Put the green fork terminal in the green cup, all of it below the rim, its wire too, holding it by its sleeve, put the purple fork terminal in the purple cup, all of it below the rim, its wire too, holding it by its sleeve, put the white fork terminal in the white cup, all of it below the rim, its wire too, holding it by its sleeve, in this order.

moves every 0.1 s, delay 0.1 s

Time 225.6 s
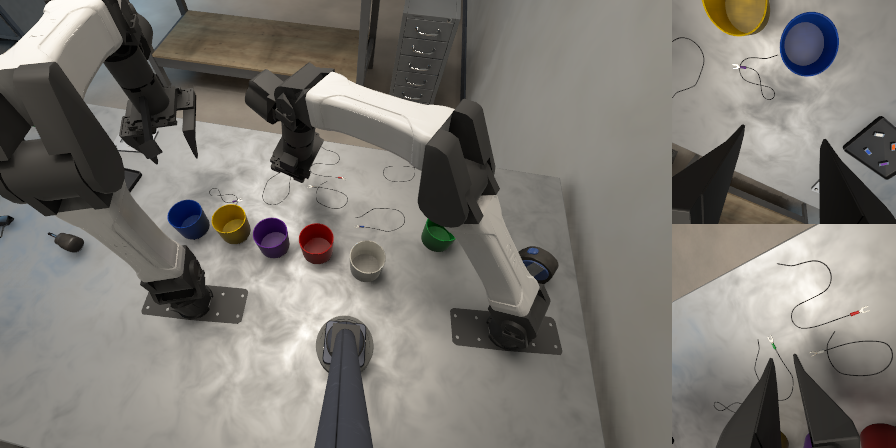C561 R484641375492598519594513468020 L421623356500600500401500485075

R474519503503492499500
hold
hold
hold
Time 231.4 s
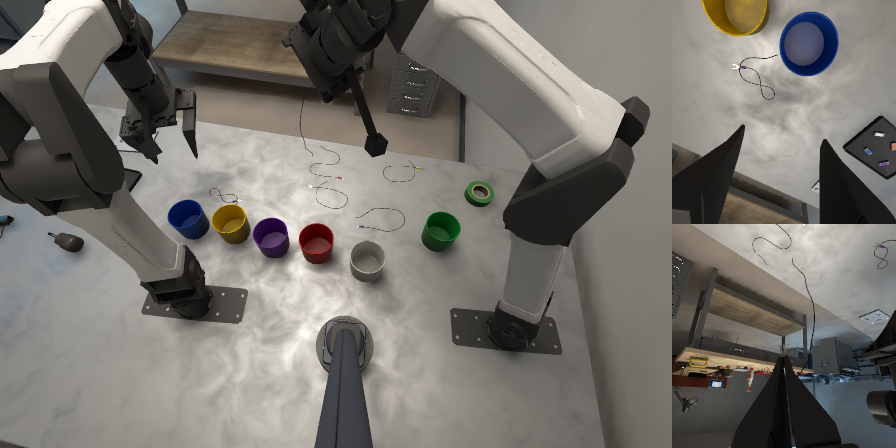C561 R502590361473577557417512445003 L421623356500600500401500485075

R549481473484546533500
R551484471485545533500
R554487469485545534500
R556490467485545534500
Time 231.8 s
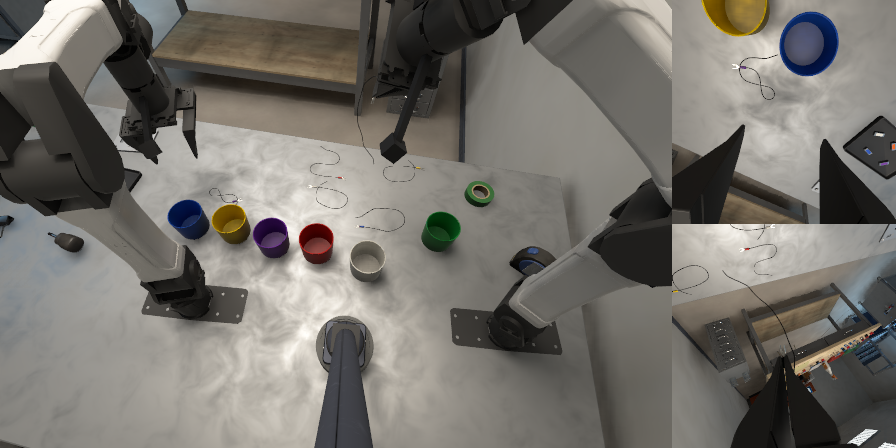C561 R523583350474577559408461510003 L421623356500600500401500485075

R556493465486545534500
R553497466487541532500
R549500468488536529500
R542501473490530525500
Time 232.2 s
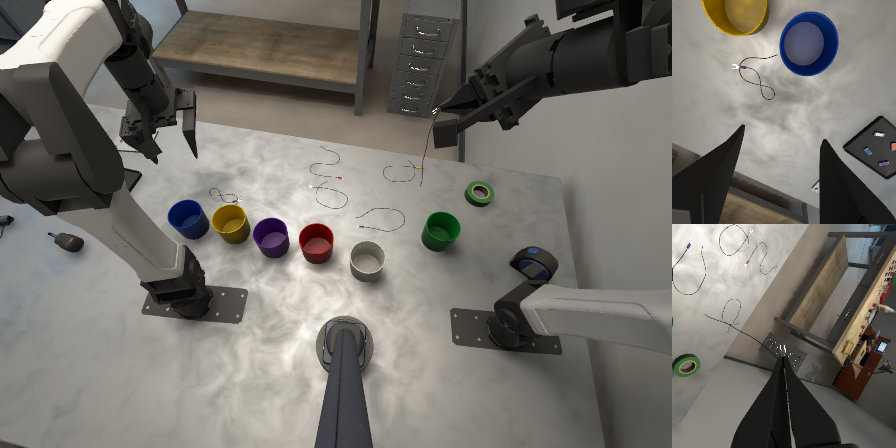C561 R543580339474575561450436558003 L421623356500600500401500485075

R536501476491525521500
R527501481493519516500
R518500484496514512500
R509501490498508508500
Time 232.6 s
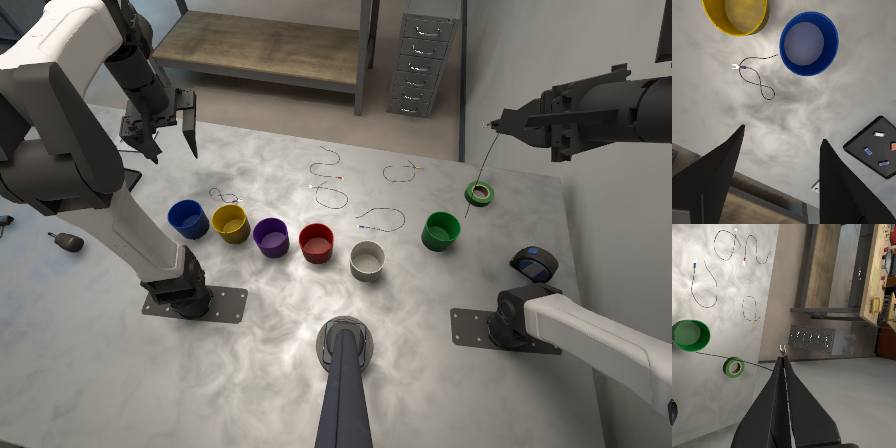C561 R554580332475574562483434573003 L421623356500600500401500485075

hold
hold
hold
hold
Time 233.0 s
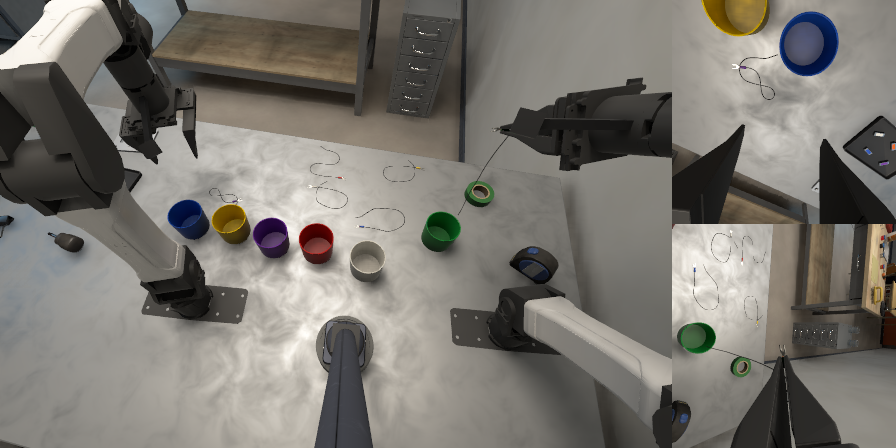C561 R555580331474574563487433573003 L421623356500600500401500485075

hold
R499501498
hold
hold
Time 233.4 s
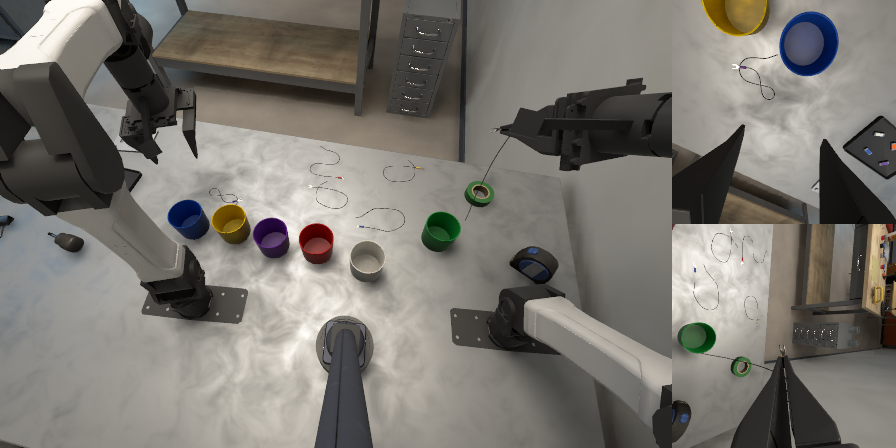C561 R555581331474574563487433573003 L421623356500600500401500485075

hold
hold
hold
hold
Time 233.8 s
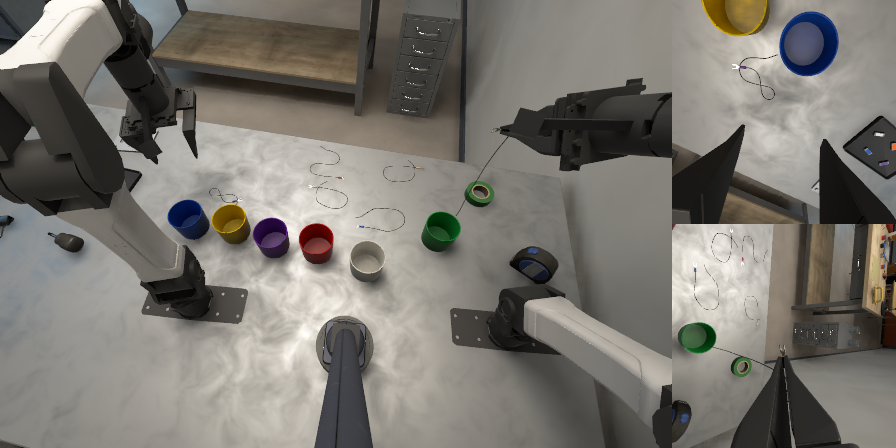C561 R555581331474574563487433573003 L421623356500600500401500485075

hold
hold
hold
hold
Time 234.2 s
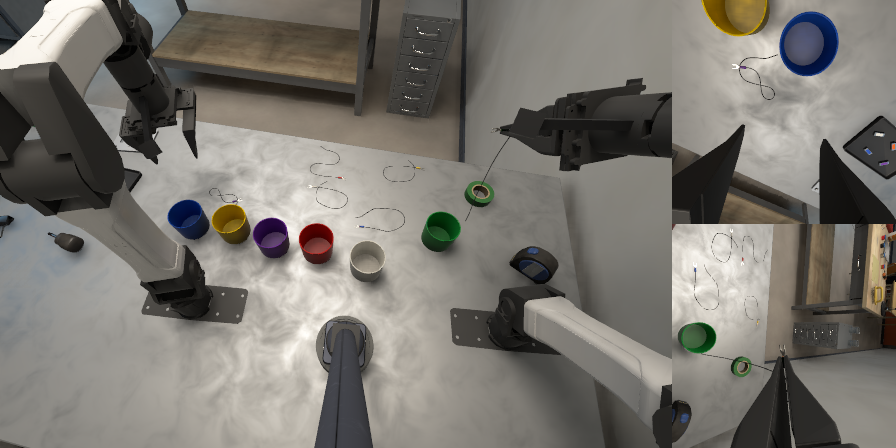C561 R555581331474574563487433573003 L421623356500600500401500485075

hold
R498501499
R497501499
R495502501
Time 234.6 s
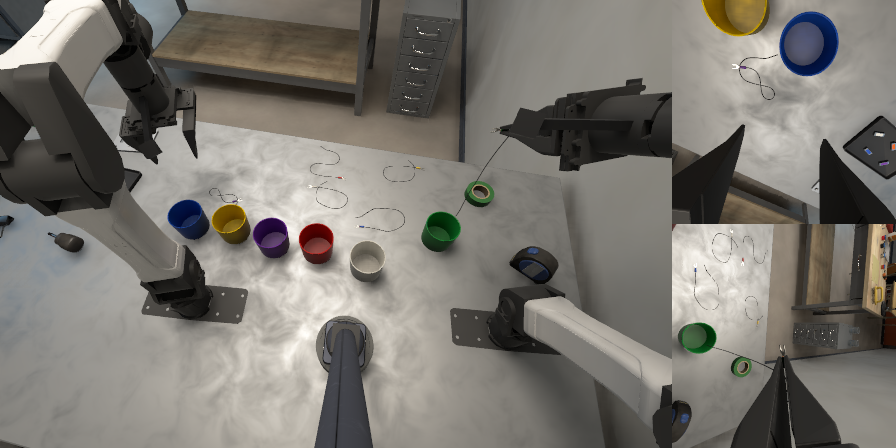C561 R555581331474574562487434574003 L421623356500600500401500485075

R493503503499500500500
R491504505
R489506506
R489510506
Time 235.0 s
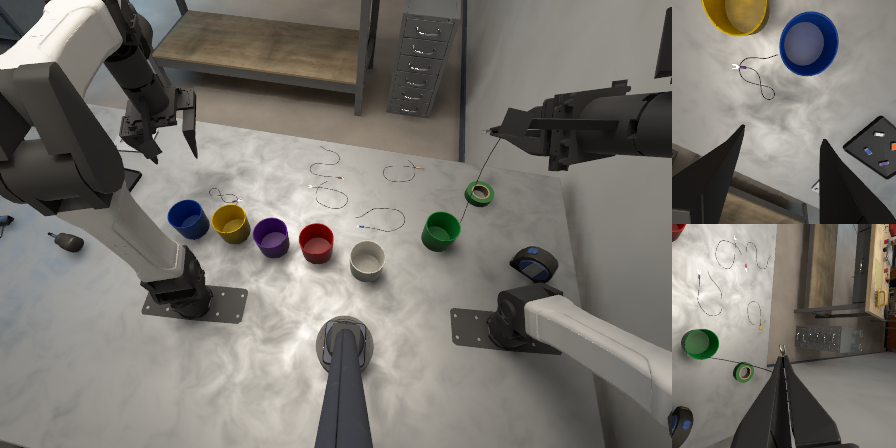C561 R551582332473575561487434574003 L421623356500600500401500485075

R491516505
R493523505
R496529504
R498533502
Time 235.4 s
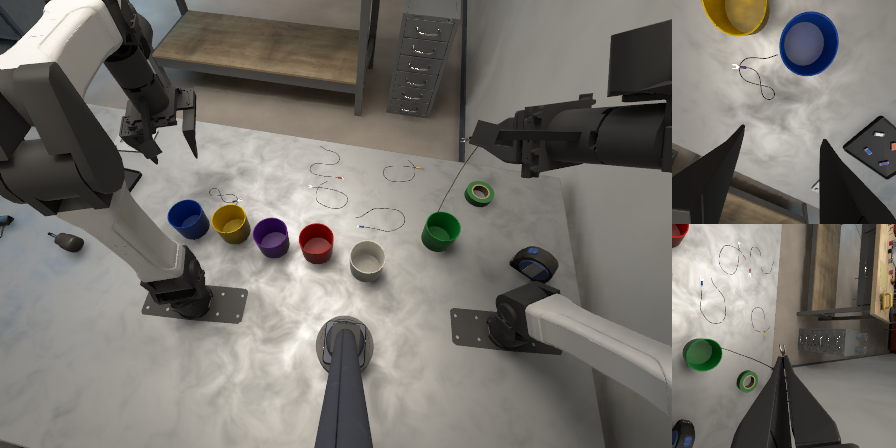C561 R548589333473575561487434574003 L421623356500600500401500485075

R500536500500501500500
R503536497494501498500
R508536494489501495500
R511536491485500494500
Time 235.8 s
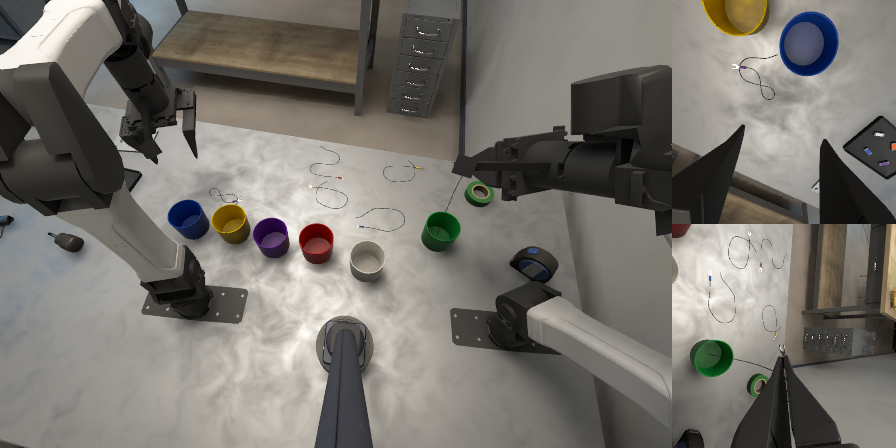C561 R549602332475577558486438577003 L421623356500600500401500485075

R513537489484498493500
R512535488486490490500
R511532488489481486500
R508527492491473485500
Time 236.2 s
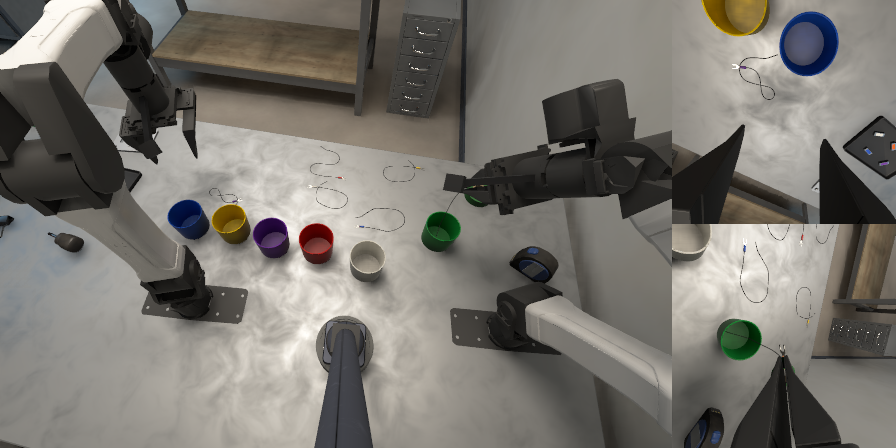C561 R554615329483589542475455585003 L421623356500600500401500485075

R504522498492470485500
R496520505493468486500
R487519509494467487500
R478514503496467489500
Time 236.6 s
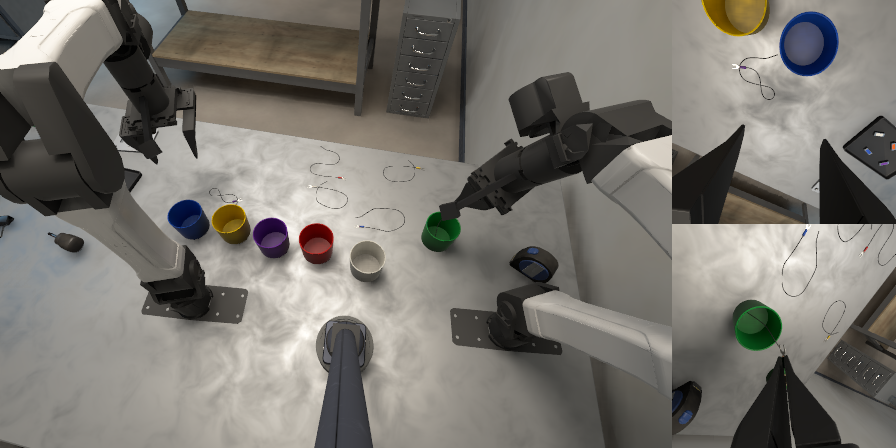C561 R553624329488596525432473569003 L421623356500600500401500485075

R474510493496467490500
R477506481497466491500
R483506471497466491500
R495506466497467492500
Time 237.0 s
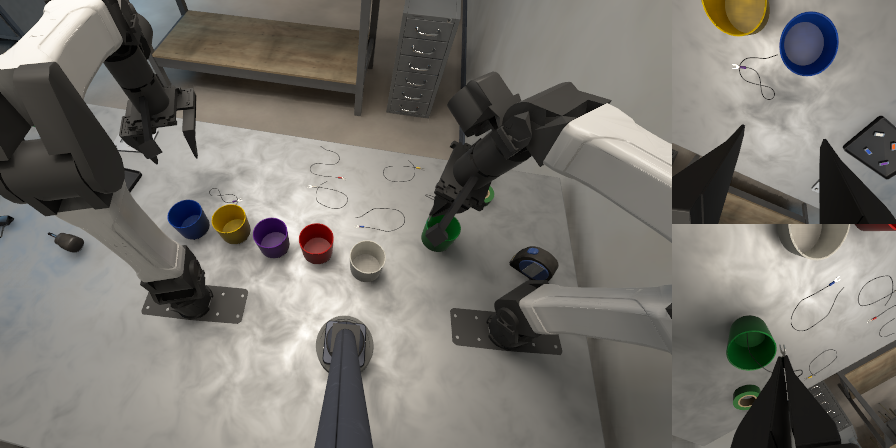C561 R546627325490598517409484539003 L421623356500600500401500485075

R504507467497466493500
R511508476497466494500
R513510487498466495500
R513511494498467497500
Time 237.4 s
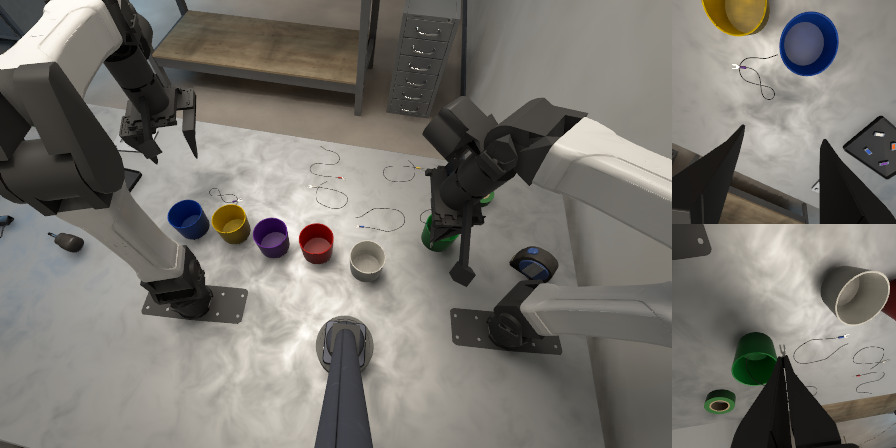C561 R548630314493599509401494491003 L421623356500600500401500485075

R514511495498466498500
R520510494498466498500
R530509494499466499500
R538508499499466500500
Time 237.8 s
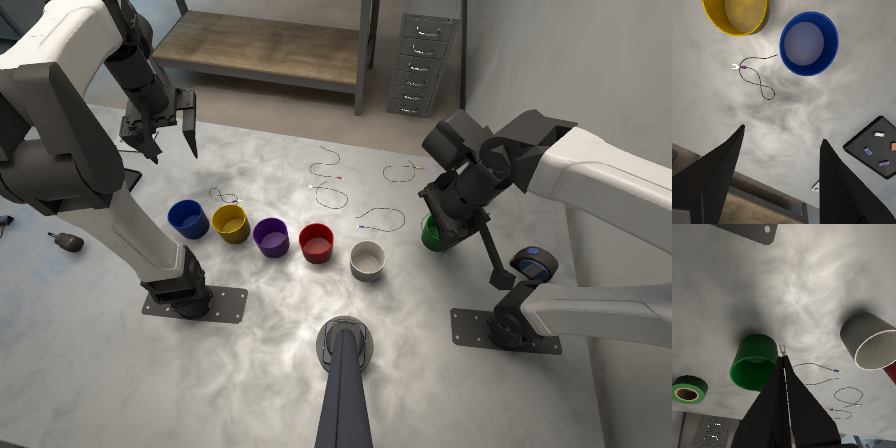C561 R556634312493600504413496450003 L421623356500600500401500485075

R542508505499465501500
R541507514499466501500
R537506522499466502500
R529504537499466502500
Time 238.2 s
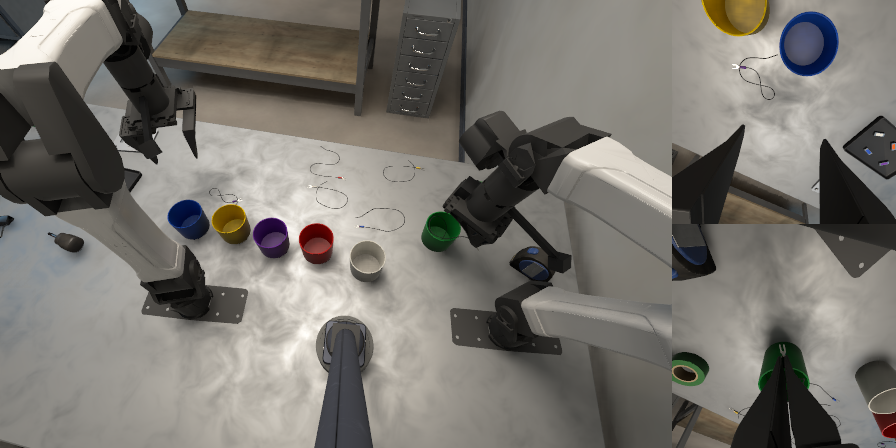C561 R569636316492600501438496421003 L421623356500600500401500485075

R518503550499465503500
R497502560500465504500
R475502558501465505500
R455503538501466506500
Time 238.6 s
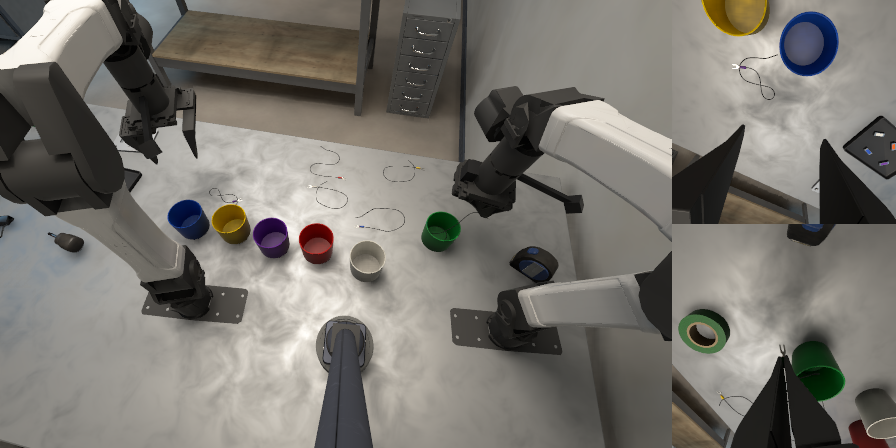C561 R571637337489599495483493402003 L421623356500600500401500485075

R447505512501466506500
R455505488501466507500
R470504474502466507500
R488503469502466508500
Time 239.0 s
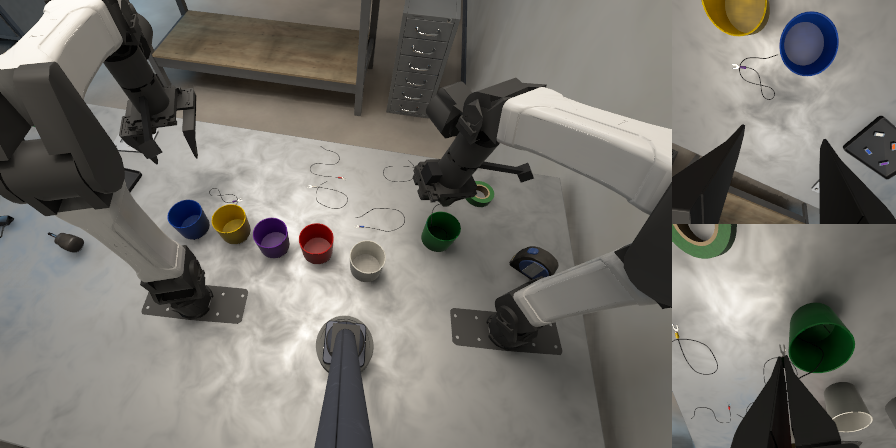C561 R557638337485598491522494403003 L421623356500600500401500485075

R500502474502469508500
R504502483501479506500
hold
hold
